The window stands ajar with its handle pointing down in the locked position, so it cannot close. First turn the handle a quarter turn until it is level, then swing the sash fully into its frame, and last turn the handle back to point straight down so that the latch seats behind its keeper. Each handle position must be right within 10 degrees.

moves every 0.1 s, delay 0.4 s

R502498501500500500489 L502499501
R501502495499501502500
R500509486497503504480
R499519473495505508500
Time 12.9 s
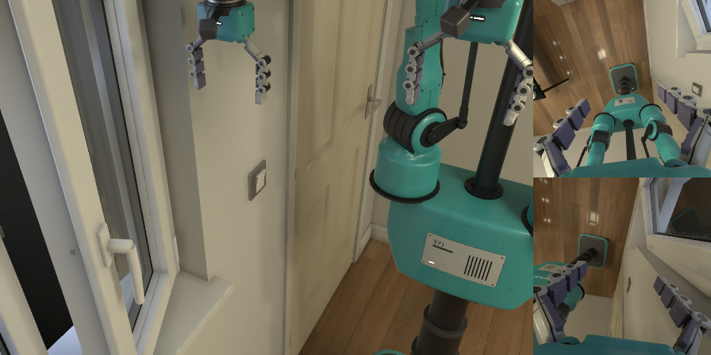C535 R486601457500600500413500549116e580556504 L568583405500600500413500549116e652557456

R498529460492508511491 L503498500
R499535451490510514500
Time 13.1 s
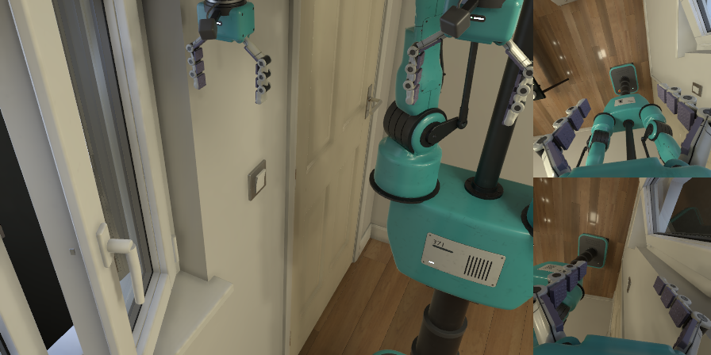C535 R486601457500600500413500549115e580556504 L568583405500600500413500549116e652557456

R500537448489512516491
R501535449488512517500
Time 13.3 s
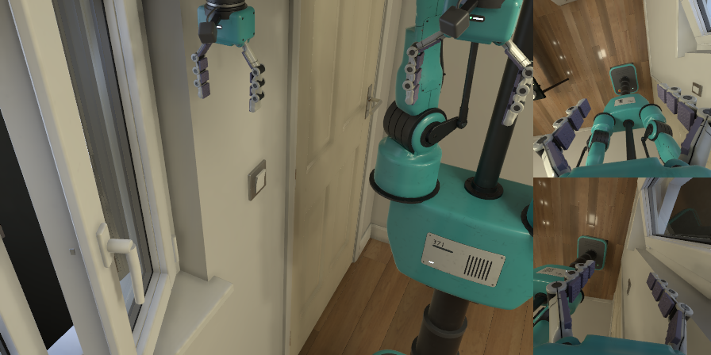C535 R485603454498600498413499550096e580556504 L567584405500600500413500549116e652557456

R501533452488512518490
R501531455487512518500
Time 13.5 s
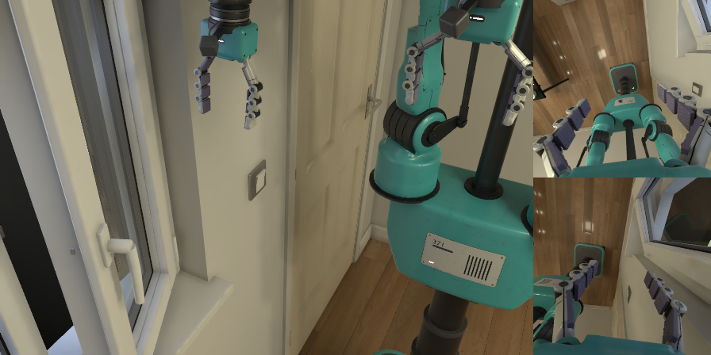C535 R484609448491599495416495554086e582556504 L568583405500600500413500549116e652557456

R500529457487513518491
R500527459487513518500
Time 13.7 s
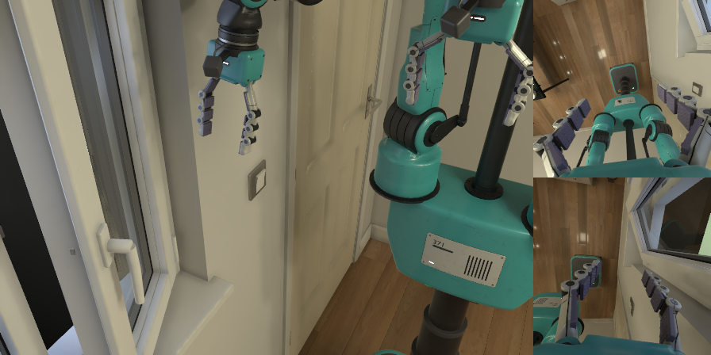C535 R484615439482598490421491560078e584556505 L568583405500600500413500549116e652557456

R499526462488513518491
R498524464488512518500
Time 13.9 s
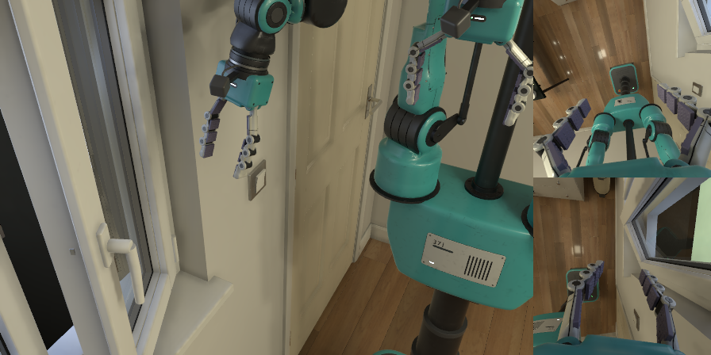C535 R484621431471595485426487566068e586556506 L568583405500600500413500549116e652557456

R497523467488512518500
R496521469488512518500
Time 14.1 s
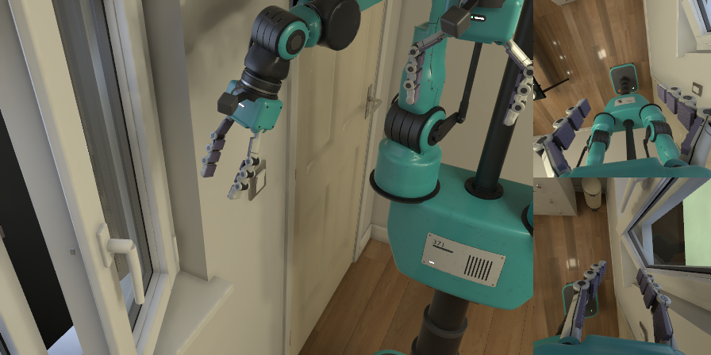C535 R484625426463591482431486571059e588556507 L568583405500600500413500549116e652557456

R496520471488512517500
R494518473488512517500
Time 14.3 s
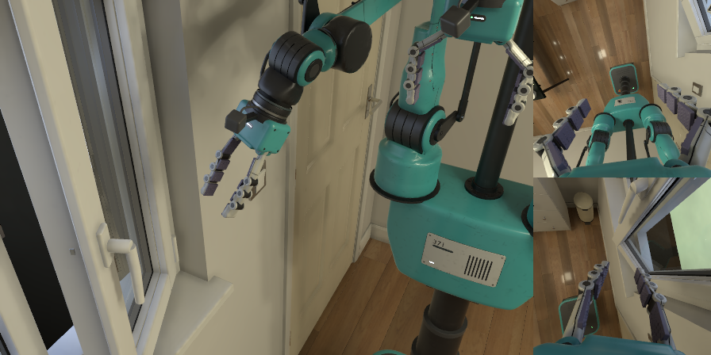C535 R483631417450584479440483578050e587556507 L568583405500600500413500549116e652557456

R493517475488512517500
R492516477488512517500
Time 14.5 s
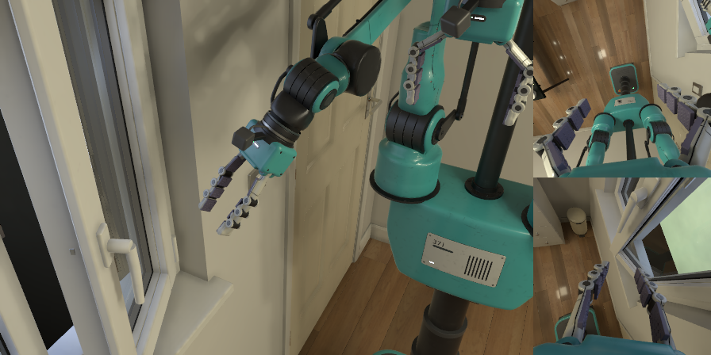C535 R482635412440577478447483583050e586556505 L568583405500600500413500549116e652557456

R491515478488512517500
R490513480488512517500
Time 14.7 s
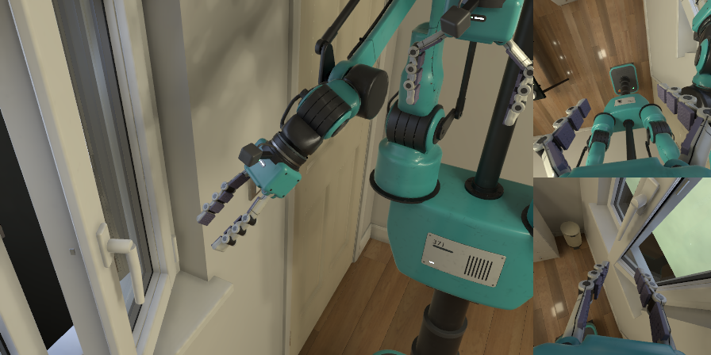C535 R481639407431569478455484588050e583556502 L568583405500600500413500549116e652557456

R489513482488512518500
R489511485489512516500
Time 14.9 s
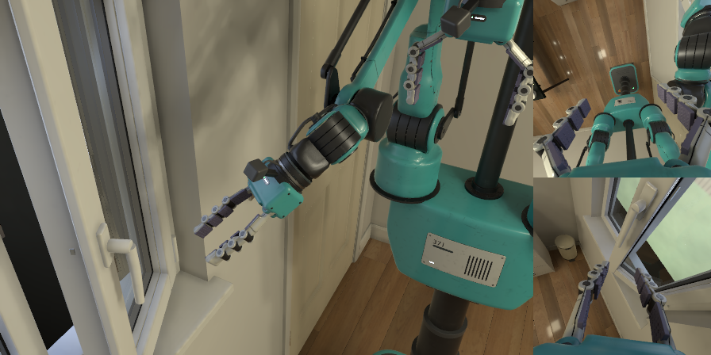C535 R479642403423560479463486592050e580557496 L568583405500600500413500549116e652557456

R490509488490510514500
R492506491492508511500
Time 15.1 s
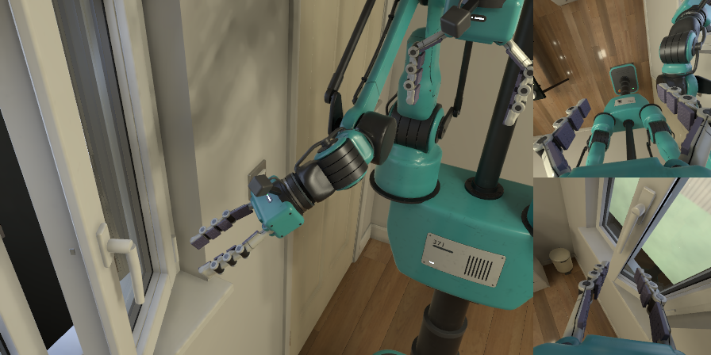C535 R477645399416551480471489595050e577558489 L568583405500600500413500549116e652557456

R494504495494506509500
R497502497496504506500
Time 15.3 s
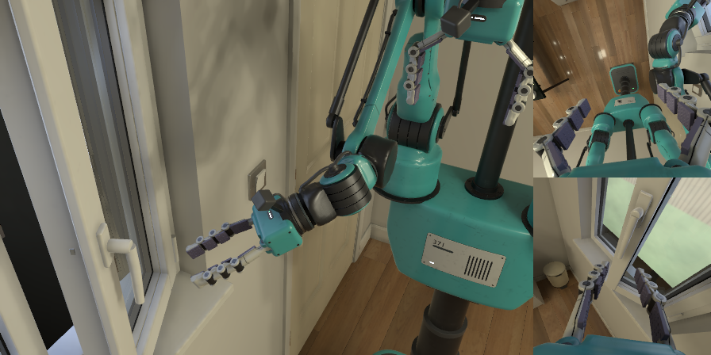C535 R475647396410541483478492597050e573561481 L568583405500600500413500549116e652557456

hold
hold
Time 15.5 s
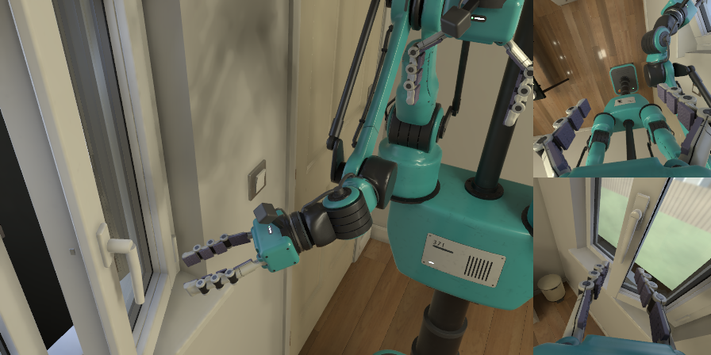C535 R474648394407534486483496599050e570565474 L568583405500600500413500549116e652557456

hold
R501498501
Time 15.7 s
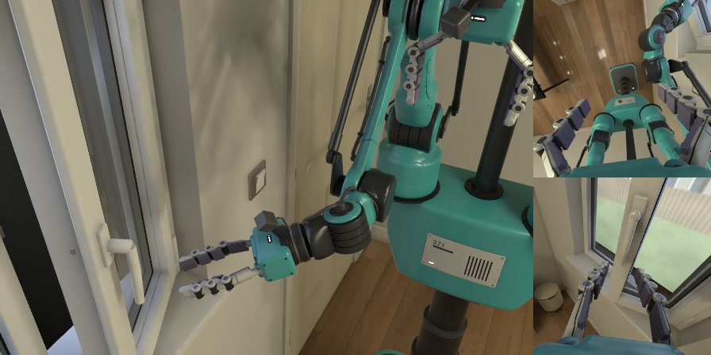C535 R472650393404527489488499599050e568567469 L568583405500600500413500549116e652557456

hold
hold
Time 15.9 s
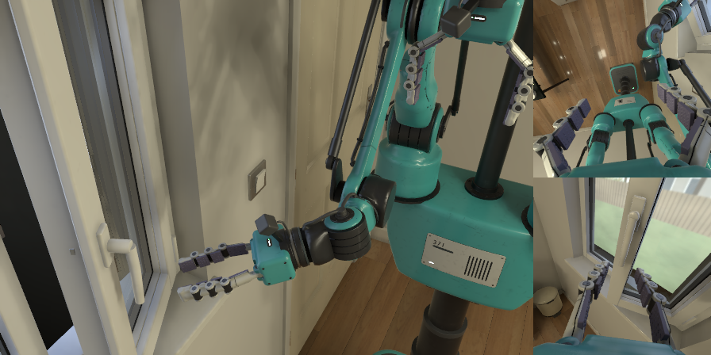C535 R472650392404526490489500599050e568568467 L568583405500600500413500549116e652557456

R501496501
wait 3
R502498501
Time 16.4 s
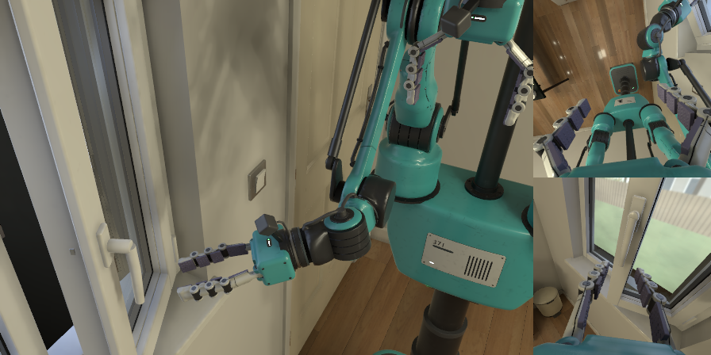C535 R472650393404526490489500599050e567569467 L568583405500600500413500549116e652557456

hold
hold
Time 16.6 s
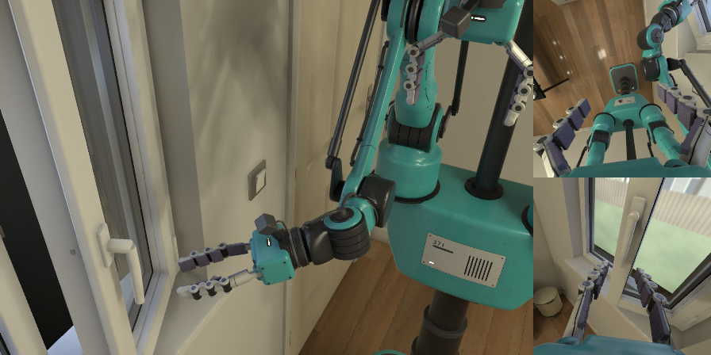C535 R472650393404526490489500599050e568568467 L568583405500600500413500549116e652557456

R487501500
R472504499
R458508498
R454511497 L500499501
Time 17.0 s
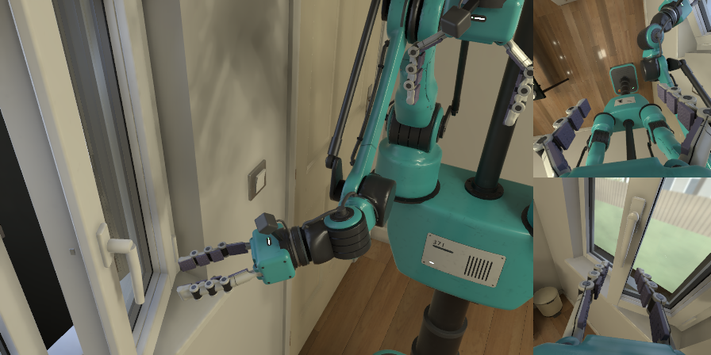C535 R472650393404526490489500599050e568568467 L568583405500600500413500549116e652557456

R460510497
R471507498500500500488
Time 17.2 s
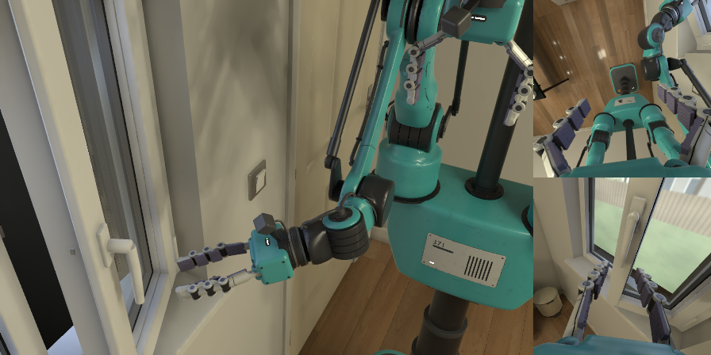C535 R470650393404526490489500599050e567568467 L568583405500600500413500549116e652557456

R484502499
R493500500500500500460
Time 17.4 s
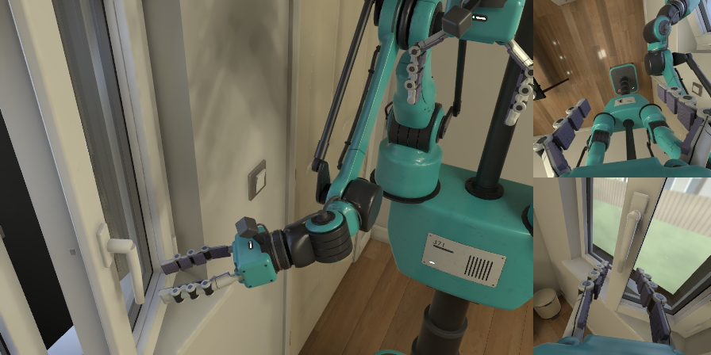C535 R464651392404526490489500599050e564570466 L568583405500600500413500549116e652557456

R498498500500500500460
R499498500
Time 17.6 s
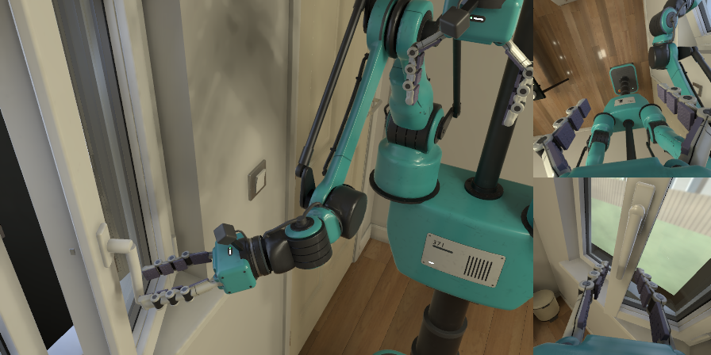C535 R457653391404526490489500599050e560573464 L567583405500600500413500549116e652557456

hold
hold
